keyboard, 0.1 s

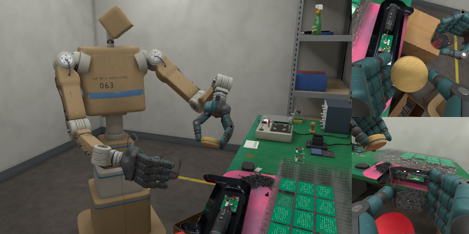R -41 506 1071, 97 16 -17, -15 -9 -98, 77, tips 0 -52 180, 43 50 184, 14 50 184, -14 50 184, -43 50 184. L 146 420 1189, -24 80 -55, -96 -14 22, 75, tips 0 50 180, 43 -51 184, 14 -51 184, -14 -51 184, -43 -51 184. Camera 623, 0 26 96, 100 0 0

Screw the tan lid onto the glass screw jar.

R> x15 L> a20 r6 s13 i2 x15
